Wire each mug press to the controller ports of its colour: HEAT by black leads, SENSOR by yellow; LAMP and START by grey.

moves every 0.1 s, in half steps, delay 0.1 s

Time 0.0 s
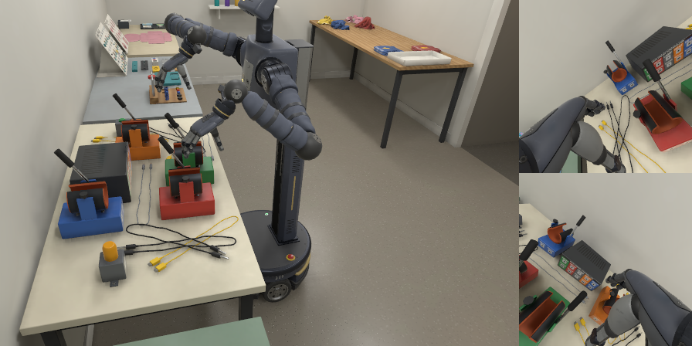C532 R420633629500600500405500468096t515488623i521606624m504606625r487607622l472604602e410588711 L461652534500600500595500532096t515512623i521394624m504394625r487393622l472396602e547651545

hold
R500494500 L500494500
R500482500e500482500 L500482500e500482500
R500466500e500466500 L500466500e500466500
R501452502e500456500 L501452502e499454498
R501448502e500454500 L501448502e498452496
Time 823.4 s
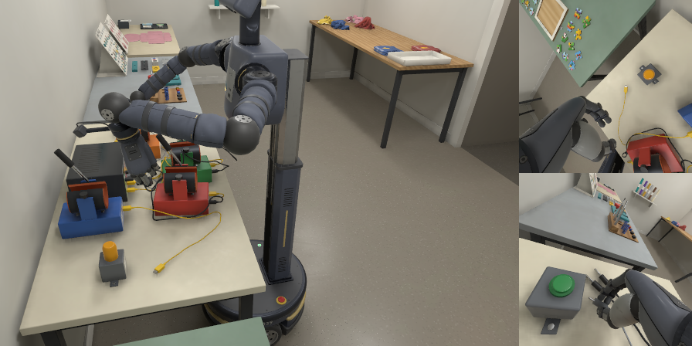C532 R352717719481598501508500600007t515536624i524557625m507558625r490541557l478542552e422625714 L425645486506574567466439571029t515475624i523432626m506431625r490460566l478461559e494603464

hold
hold
hold
R494500502500488496500
R492500506500476491500 L500500500
R491500508500470491500
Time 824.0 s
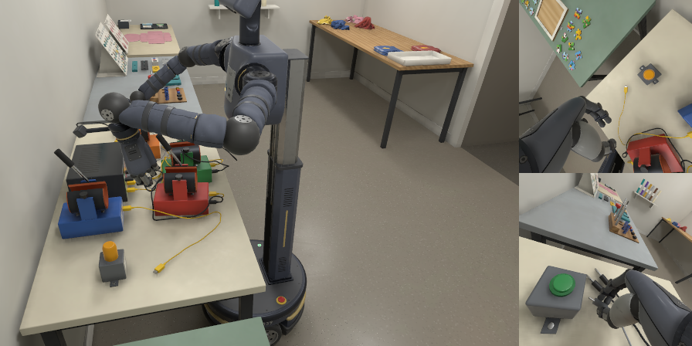C532 R351718719482598501505500600007t515536624i524557625m507558625r490542556l478542551e422625714 L425645486506574567466439571029t515475624i523432626m506431625r490460566l478461559e494603464

R490500507500468491500
R490498507502472490500
R489498505503476492500
R493500503500486496500
hold
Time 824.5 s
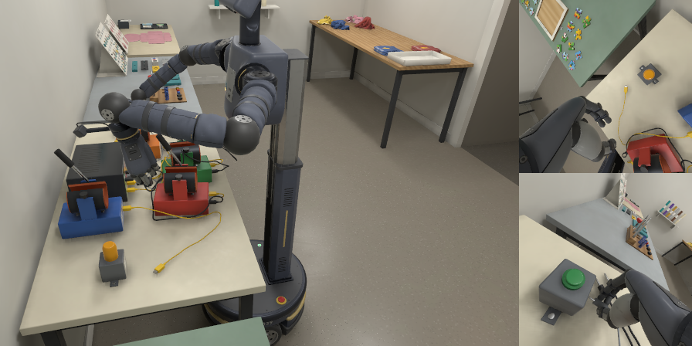C532 R349717721491600499478499598007t515535624i524557625m507557625r490542556l478542551e423624715 L425645486506574567466439571029t515475624i523432626m506431625r490460566l478461559e493603464

hold
hold
hold
R497500499
R494500496
R489500496
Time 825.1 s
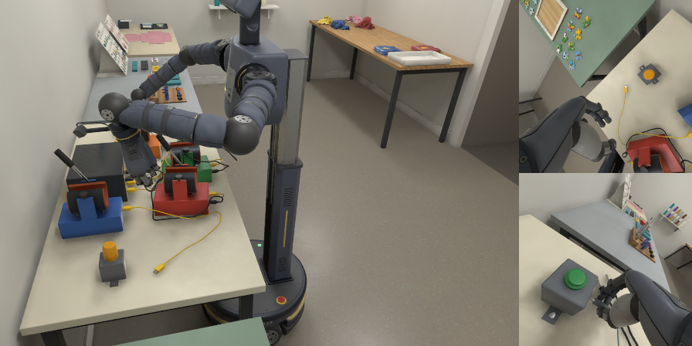C532 R348718721492600498477500597007t515535624i524557625m507557625r490542556l478542551e423624715 L425645486506574567466439571029t515475624i523432626m506431625r490460566l478461559e493603464

R490500498
R490500498
R490498498
R492498497
hold
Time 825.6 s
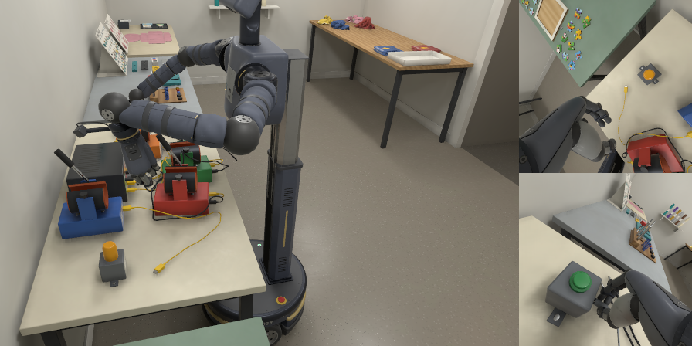C532 R346717720492600498477500597006t514535624i524557625m507557625r490542556l478542551e421625713 L426645486506574567466439571029t515475624i523432626m506431625r490460566l478461559e493603464

hold
R493500494t504523491i498489496m498489494r500501500
Rt505524491m498488494
hold
R492498497i497488495
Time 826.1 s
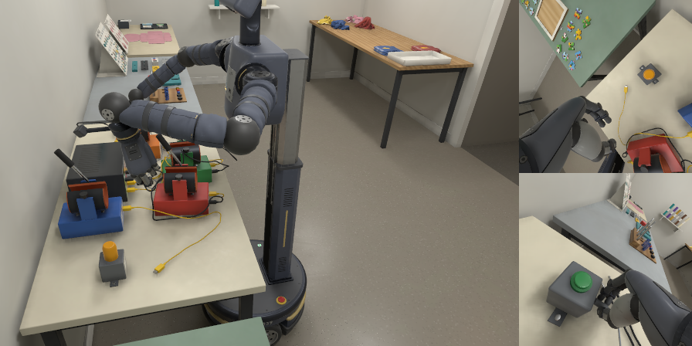C532 R346718720492600498477500597006t514536624i524557625m505557625r490543556l478542551e421625713 L426645486506574567466439571029t515475624i523432626m506431625r490460566l478461559e493603464

R491500500500498500500
hold
R492502497
hold
R491502495
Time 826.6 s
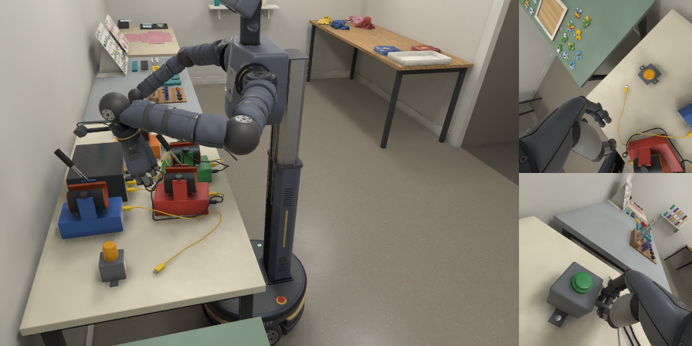C532 R345718720492600498476500597006t514535624i523556625m505557625r490543556l478542551e420625713 L426645486506574567466439571029t515475624i523432626m506431625r490460566l478461559e493603464

R492500497
hold
hold
hold
R492500497
R490500498
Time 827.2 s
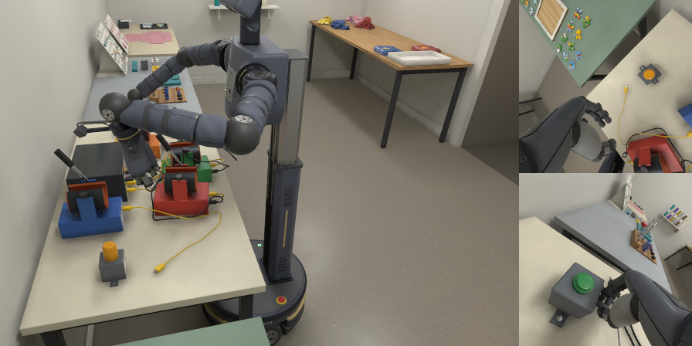C532 R345718720492600498476500597006t513535624i523556625m505557625r490543556l478542551e420625712 L426645486506574567466439571029t515475624i523432626m506431625r490460566l478461559e493603464

R488500497
R487502495
hold
R488500492
Rt508525490i499490496m501489495
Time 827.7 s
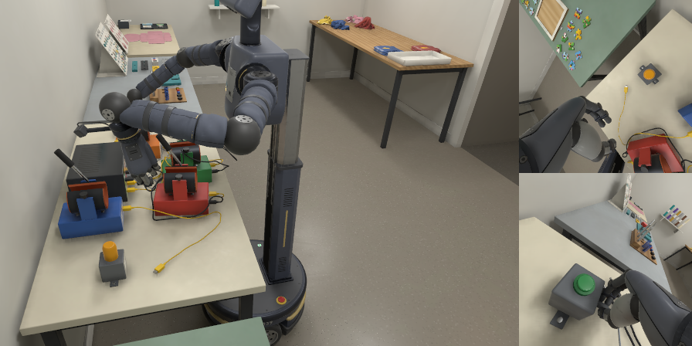C532 R345718720493600499476500597006t512535624i522555625m505557625r490543556l478542551e420625712 L426645486506574567466439571029t515475624i523432626m506431625r490460566l478461559e493603464

R488500492
hold
hold
R491500493t504513496i499495498m499495497 L497502499
R495500493t500499500i499500500m499500500
Rt500498500i500502500m500501500
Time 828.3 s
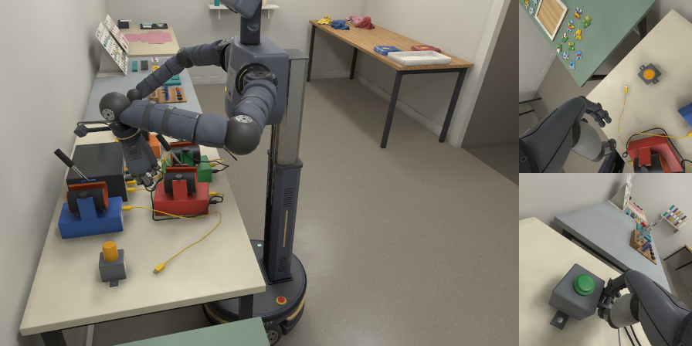C532 R345717720493600499476499597006t512535624i523556625m507557625r490543556l478542551e420625712 L426645486506574567466439571029t515475624i523432626m506431625r490460566l478461559e494603464

R498502494t500497500i500503500m500503500
R501502497t501497500i500503500m500504500
R506502499t501494500i500506500m500507500r500499502l500499501 L500500500
R514502503500506500500t502496500i500507500m500506500r500500504l501497503
R523504508501512502500i501506500r500499504l501498505
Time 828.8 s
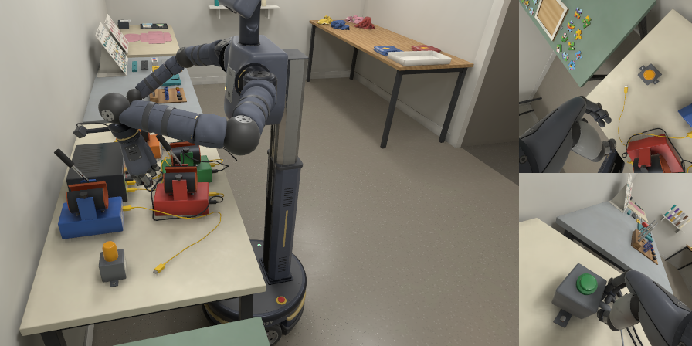C532 R344718719492600498476500597016t512530625i523561625m507562625r490543556l478542551e420625712 L426645486506574567466439571029t515475624i523432626m506431625r490460566l478461559e494603464

R531508511499516503500t502500500i501502501m500501501r500497504
R536508513499522503500t502506500i500497501m500497501r500498507l500500506
R530506509501524502500i500495500m500496500
R519504505501522502500t501506500i500493500m500494500
R509502500500514500500t500505500i500493500m500494500r500500501
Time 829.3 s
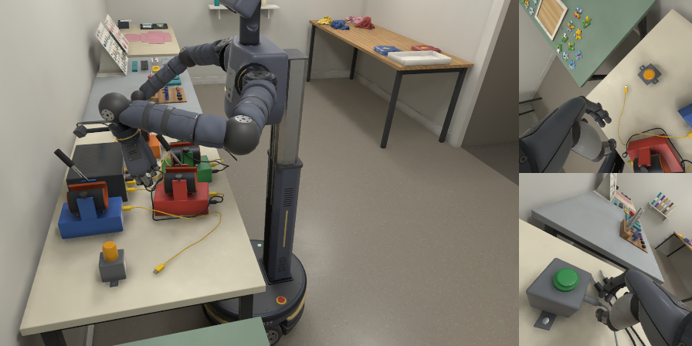C532 R352719722490599500492499600016t515532625i524563626m507563626r490540565l478539559e422625714 L426645486506574567466439571029t515475624i523432626m506431625r490460566l478461559e494603464

R500502500t500504500i500494500m500495500
R497500499t500505500i500493500m500494500
R497500499t500505500i500493500m500494500
R497500499t500506500i500493499m500494500
R496500500t500506500i500493498m500494500
